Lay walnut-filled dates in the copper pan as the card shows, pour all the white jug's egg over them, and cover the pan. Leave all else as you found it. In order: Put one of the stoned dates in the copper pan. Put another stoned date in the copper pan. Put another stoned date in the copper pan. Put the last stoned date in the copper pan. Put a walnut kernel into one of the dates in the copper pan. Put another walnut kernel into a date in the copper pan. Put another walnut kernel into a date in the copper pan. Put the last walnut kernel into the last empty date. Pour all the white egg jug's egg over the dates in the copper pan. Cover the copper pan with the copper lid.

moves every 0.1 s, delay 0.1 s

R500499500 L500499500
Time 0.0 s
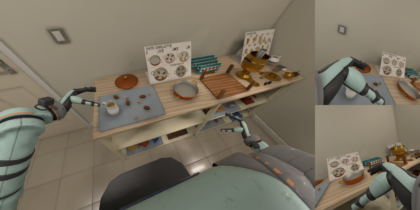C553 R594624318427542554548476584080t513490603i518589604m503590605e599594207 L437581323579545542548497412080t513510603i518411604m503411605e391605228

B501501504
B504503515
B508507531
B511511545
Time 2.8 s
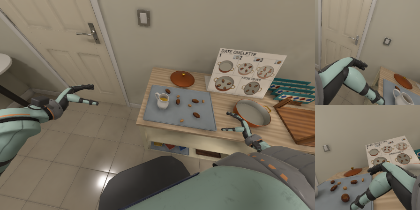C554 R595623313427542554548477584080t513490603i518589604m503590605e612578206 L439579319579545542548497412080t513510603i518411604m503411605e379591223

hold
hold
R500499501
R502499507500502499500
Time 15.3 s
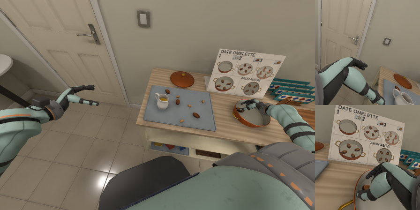C554 R638633346458585530557499582024t513514605i512565605m506536562e624582244 L439580319579545542548497412080t513510603i518411604m503411605e379592223

R446498488501503502500e488517479
R446500488501503502500e482526482
R447500488501503502500e478530484
R447499488501503502500
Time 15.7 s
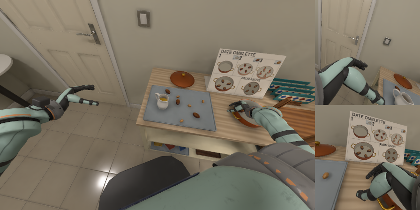C554 R612632341458584534562499578024t513514605i512565605m506536562e616592232 L439580319579545542548497412080t513510603i518411604m503411605e379592223

R447500488501503502500
R447500488501503501500
R449501490501503501500
R452504491501503502500
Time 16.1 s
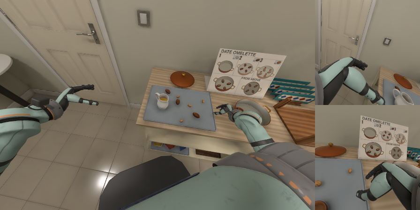C554 R591633336458583537566499575024t513514605i512565605m506536562e606602229 L439579319579545542548497412080t513510603i518411604m503411605e379592223

R459509493
R467514496500501501500
R476518499
R485519501
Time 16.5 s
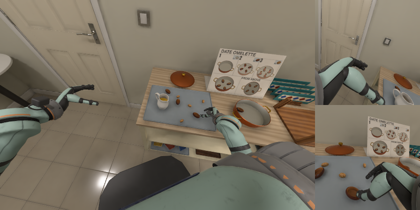C554 R573637334458582540568499573024t513514605i512565605m506536562e591613227 L439580319579545542548497412080t513510603i518411604m503411605e380592223

R492517502
R496512502
R498507501
hold
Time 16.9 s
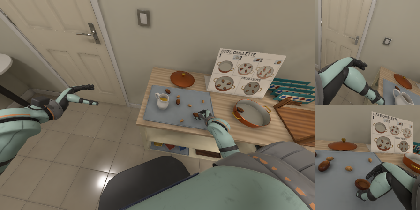C554 R568644335458582540568500573024t513514605i512565605m506536562e586616228 L439580319579545542548497412080t513510603i518411604m503411605e380592223

R501500499
hold
hold
R500498499
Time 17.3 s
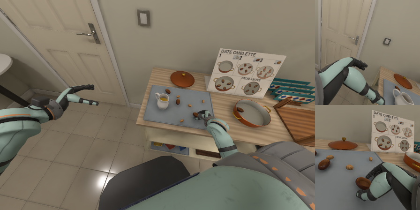C554 R568646335458582540568500573024t513514605i512565605m506536562e586616228 L439580319579545542548497412080t513510603i518411604m503411605e380592223

Rt500503500i501497500
Rt500505500i501495500
Rt500505500i500495500
Rt500505500i500495500
Rt500505500i500495500
Rt500505500i500495500
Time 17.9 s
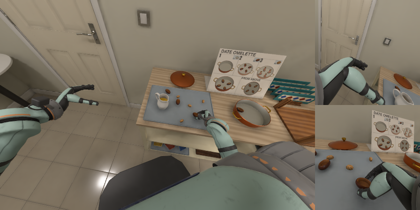C554 R568645335458582540568500573017t513518605i513560605m506536562e586616228 L439580319579545542548497412080t513510603i518411604m503411605e380592223

Rt500501500i500499500
Rt500504499i500496499
Rt500508498i501492498m500500498
Rt500511497i501489497m500500497
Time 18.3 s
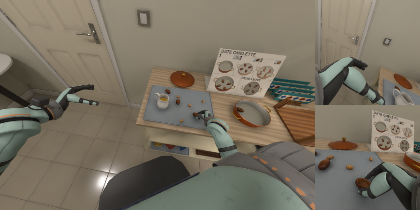C554 R568645335458582540568500573014t513520605i513558606m506536562e586616228 L439580319579545542548497412080t513510603i518411604m503411605e380592223

R501497499
R502490499t501511497i502489497m500500497
R504482500m500500497e507497503
R514477501500504500500e507497504
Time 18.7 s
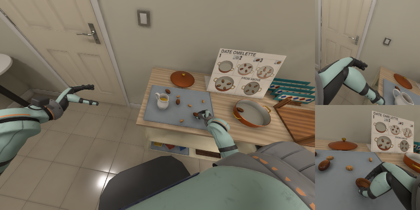C554 R569644335458582540568500573012t513522604i513556605m506536559e586616228 L439580319579545542548497412080t513510603i518411604m503411605e380592223

R526477503500509500500i501489497m500500497e504499505
R534483505500514500500e499502506
R539489506500518500500e494505508
R542493506500519499500m500500498
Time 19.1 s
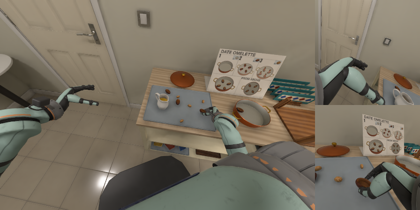C554 R578636337463582544577500564011t513522604i513556605m506536556e588616230 L439580319579545542548497412080t513510603i518411604m503411605e380592223

R543495506500519499500
R542496506500519500500
R542497506500519500500e494506517
R542496506500520499500m500501499e496505520
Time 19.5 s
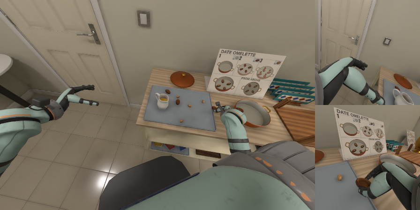C554 R597634340477582553592501540011t513522604i513556605m506536554e585618235 L439580319579545542548497412080t513510603i518411604m503411605e380592223

R542496506500520499500e497505522
R542496506500519499500
R542496506500519499500
R543496507500520499500
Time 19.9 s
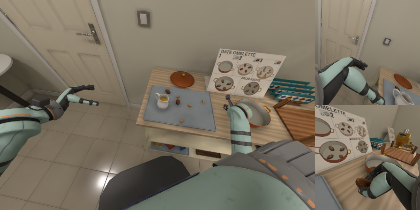C554 R616632343492582557599500513012t513522604i513556605m506537553e584620245 L439580319579545542548497412080t513510603i518411604m503411605e379592223

R543496507500520499500e502498531
R542496507500519499500e506496531
R542496507500519500500e506494532
R542497507500519500500e506492534
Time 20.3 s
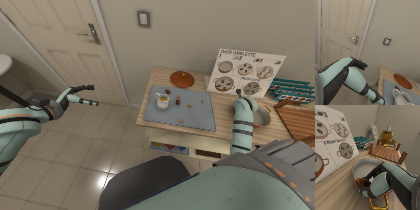C554 R635631346509582557599500484012t513522604i513556605m506537553e585619258 L439580319579545542548497412080t513510603i518411604m503411605e379592223

R542496507500519499500e508488535
R540496507500519499500e509486534
R537497506500517499500e511484532
R532499505500513499500e511484525
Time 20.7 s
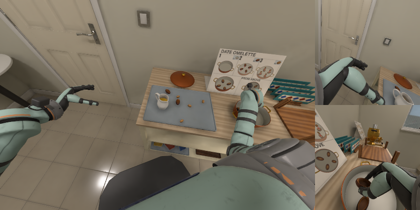C554 R654630349524582552590500457012t513522604i513556605m506537553e589614272 L439580318579545542548497412080t513510603i518411604m503411605e379592223

R526501504500510499500e511485519
R518505502500506499500
R510507501
R504504500
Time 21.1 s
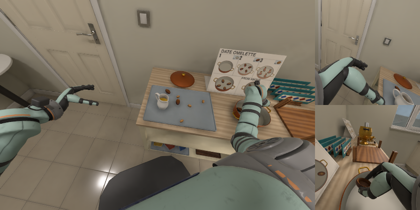C554 R666632351532582547583500444012t513522604i513556605m506537553e593608280 L439580318579545542548497412080t513510603i518411604m503411605e379592223

R501500499500500500500
hold
hold
R499509499
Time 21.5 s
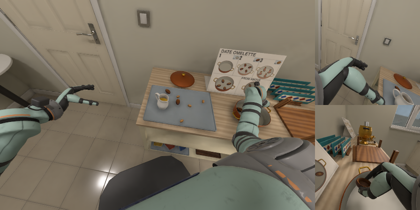C554 R667633351533582547583500444012t513522604i513556605m506537553e594608281 L439580318579545542548497412080t513510603i518411604m503411605e379592223

R499520499
R499522499
R500520499
R500516499
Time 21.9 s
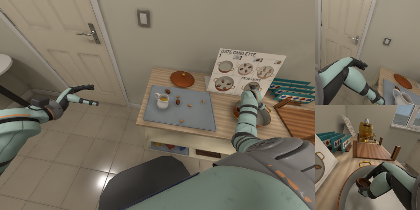C554 R667642351533582547583499444012t513522604i513556605m506537553e594608280 L439580318579545542548497412080t513510603i518411604m503411605e379592223

R499510499
R499504499
hold
hold
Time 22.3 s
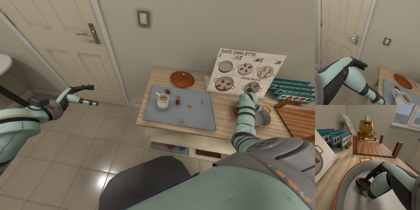C554 R667646351533582547583499444012t513522604i513556605m506537553e594608281 L439580318579545542548497412080t513510603i518411604m503411605e379592223

Rt500507498i501492498
Rt500502500i500497500
Rt500499500i500501500
Rt500499500i500501500
Rt500499500i500502500
Rt500498500i500502500
Rt500494500i500506500m500500501
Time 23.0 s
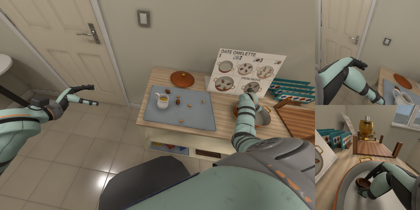C554 R667646351533582547583500444015t513520604i513559605m506537553e594608281 L439580318579545542548497412080t513510603i518411604m503411605e379592223

Rt500493500i500506500m500499505
Rt500495500m500498506
Rm500499506
R500497499m500500505
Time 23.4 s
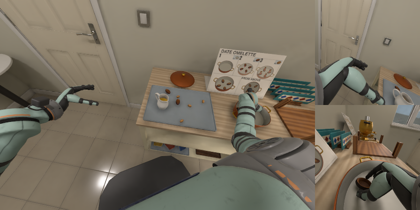C554 R667646351533582547583500444023t513514604i512564605m506536558e593608281 L439580318579545542548497412080t513510603i518411604m503411605e379592223

R500489499
R498481499
R492474500500499500500
R485470503500497500500m500500501e495504499
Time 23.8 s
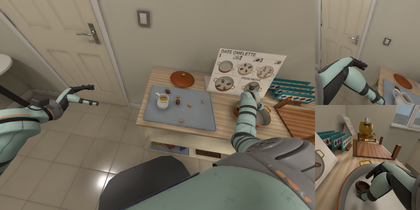C554 R666641351532582547583500444024t513514604i512565605m506536561e593608281 L439580318579545542548497412080t513510603i518411604m503411605e379592223

R472473506499493501500e490507497
R459481508497489501500e484511496
R453490510497487501500e481512495
R450496511497486502500e480512495
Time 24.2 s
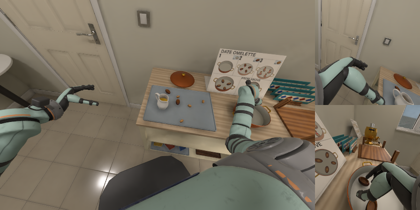C554 R652632355526584549589499455024t513514604i512565605m506536562e588612279 L439580318579545542548497412080t513510603i518411604m503411605e379592223

R449498512497486502500e481511496
R449499512497486501500e481509497
R449500512497486501500e481508497
R449500512497486501500e482506499
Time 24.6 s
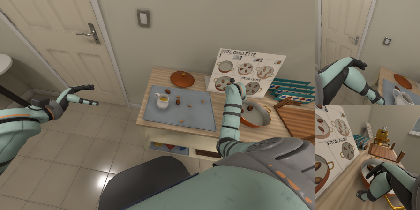C554 R630631360514586549597499474024t513514604i512565605m506536562e580617277 L439580318579545542548497412080t513510603i518411604m503411605e379592223

R449500512497485501500e483505500
R449499511497485501500e483504501
R450499511497486501500e483503503
R450499512497486501500e484502505
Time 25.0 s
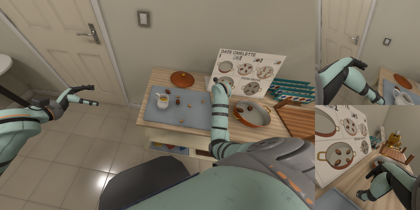C554 R607632366503589546600499496024t513514604i512565605m506536562e572619277 L439580318579545542548497412080t513510603i518411604m503411605e380592223

R450499512497486501500e485501505
R450499512497486500500e485500506
R450499511496486500500e484500507
R450499511497486500500e486499509
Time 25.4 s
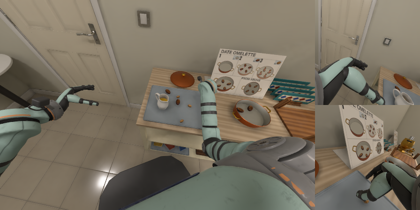C554 R585632371494591541599499517024t513514604i512565605m506536562e565620279 L439580318579545542548497412080t513510603i518411604m503411605e380592223

R450499512497486500500e495497510
R450499512497486499500e496495512
R451500511497486499500e490495513
R450499512497486500500e485494514
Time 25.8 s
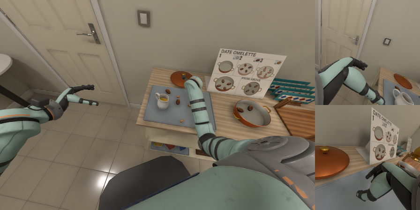C554 R562633377487593534593499537024t513514604i512565605m506536562e561618283 L439580318579545542548497412080t513510603i518411604m503411605e380592223

R450499512497486500500e486493515
R450499512498486499500e493490518
R454502511498488499500e494490518
R460506509498491500500e489491515
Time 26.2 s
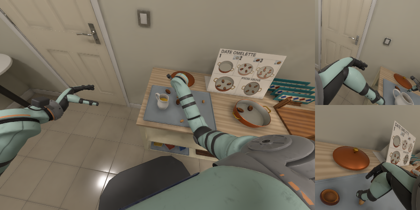C554 R540633382483595527583499555024t513514604i512565605m506536562e556615290 L439580318579545542548497412080t513510603i518411604m503411605e380592223

R467511508499495500500e487493512
R474515507
R484517505
R492517503
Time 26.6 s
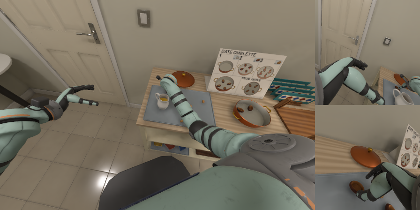C554 R526639386482595525580500560024t513514604i512565605m506536562e551612295 L439580318579545542548497412080t513510603i518411604m503411605e380592222

R497514502
R500510501500499500500
hold
hold
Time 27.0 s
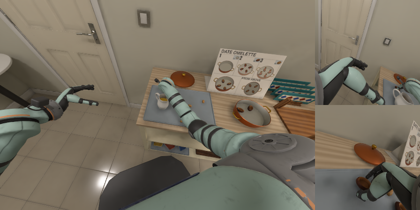C554 R525645387482595525579499561024t513514604i512565605m506536562e550611296 L439579318579545542548497412080t513510603i518411604m503411605e380592222

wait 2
R501499499
hold
R501499499
hold
R501499500
hold
Rt500503500i500497500
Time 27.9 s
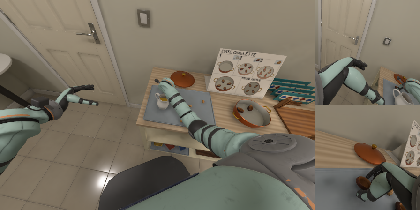C554 R525646387482595525579500561024t513514604i512565605m506536562e550611296 L439580318579545542548497412080t513510603i518411604m503411605e380592222

Rt500505500i500495500
Ri500495500
Rt500504500i500495500
Rt500504500i500495500
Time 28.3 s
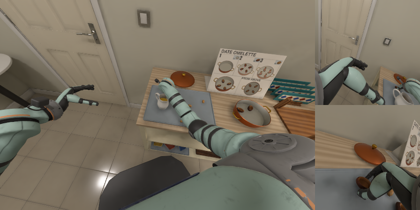C554 R525646387482595525579500561017t513518604i513559605m506536562e551611296 L439580318579545542548497412080t513510603i518411604m503411605e380592222

Rt500504500i500495500
Rt500504500i500495500
Rt500502499i501496499
Rt500506499i501492498m500500498
Rt501510498i502489497m500500497
R501497499i501491498
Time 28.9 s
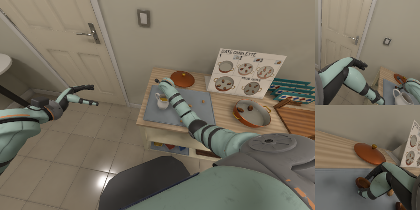C554 R525646387482595525579500561014t513519604i513556605m506536562e551611296 L439580318579545542548497412080t513510603i518411604m503411605e380592222

R502489498t501512497i502490497m500500497
R505481497i501490497m500500497
R515477494i501489497
R527478490500499500500m500500497
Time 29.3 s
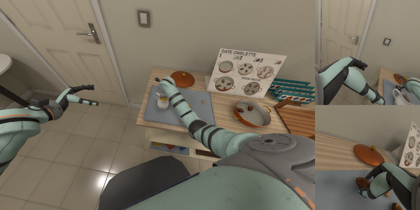C554 R526642386482595524579500561012t513521604i513556605m506536558e550612295 L439580318579545542548497412080t513510603i518411604m503411605e380592222

R539484486500498500500e528508487
R548490482500497500500e536508482
R552494481500496500500m500500498e538507478
R552496481500496500500e538505477
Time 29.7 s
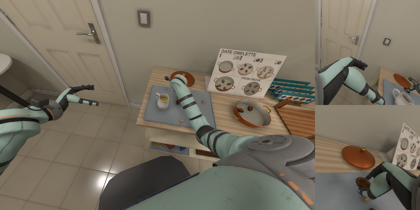C554 R542635381481595524577500563012t513521604i512556605m506536555e561615289 L439580318579545542548497412080t513510603i518411604m503411605e380592222

R552497481500497500500e539503477
R552497480500497500500m500501499e539500476
R552497480500497500500e538496475
R553496481500497500500
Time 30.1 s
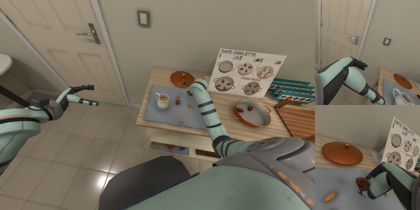C554 R564634372479595523574500568012t513521604i512556605m506537554e578617278 L439580318579545542548497412080t513510603i518411604m503411605e380592223

R553496481500496500500
R552497480500496500500
R552496480500497500500
R552496480500497499500
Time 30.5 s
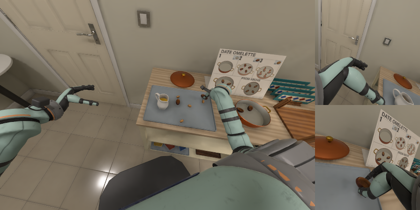C554 R587633364477595522570500572012t513521604i512556605m506537553e594613267 L439580318579545542548497412080t513510603i518411604m503411605e379592223

R551496480500497499500
R552496480500497500500
R552497480500496500500
R552497481500496500500
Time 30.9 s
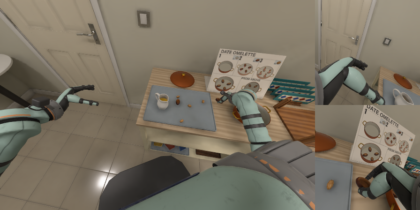C554 R610632355477595521566500575012t513521604i512556605m506537553e606606255 L439580319579545542548497412080t513510603i518411604m503411605e379592223

R552496480500497500500
R551496480500497499500
R551496480500497499500
R552496480500497500500
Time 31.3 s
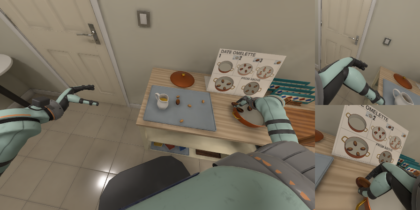C554 R632631347475595519561500579012t513521604i512556605m506537553e615597247 L439580319579545542548497412080t513510603i518411604m503411605e379592223

R550496481500497500500
R548496482500497499500
R544497483500497499500
R538498484500497499500
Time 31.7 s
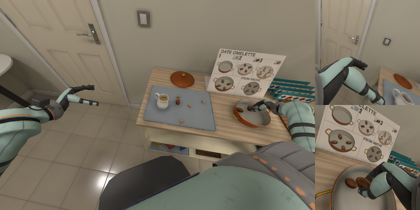C554 R654630339474595518557500582012t513521604i512556605m506537553e620590246 L439580319579545542548497412080t513510603i518411604m503411605e379592223

R531500487
R526502489
R518505492
R509507495
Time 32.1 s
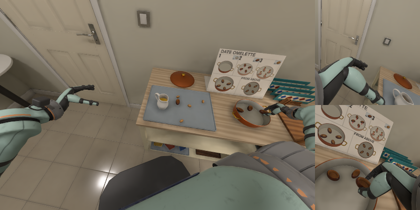C554 R669631333474595517555500584012t513521604i512556605m506537553e621587250 L439580319579545542548497412080t513510603i518411604m503411605e379592223

R503504498
hold
Rt499510498m500501499
R500498498500499500500
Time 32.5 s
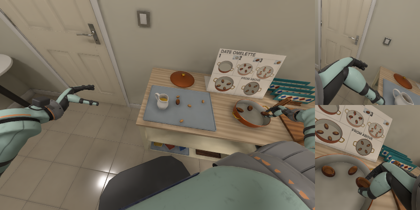C554 R672634332474595517555500583012t513521604i512556605m506537553e621587252 L439580319579545542548497412080t513510603i518411604m503411605e379592223

hold
hold
hold
hold
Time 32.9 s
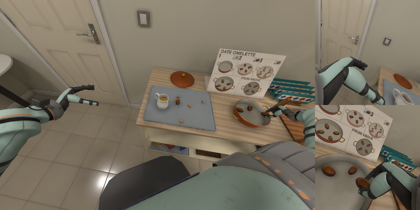C554 R672634332474595517554500584013t512521604i513555605m506538552e621587252 L439580319579545542548497412080t513510603i518411604m503411605e379592223

R498497499
Rt502511497
hold
hold
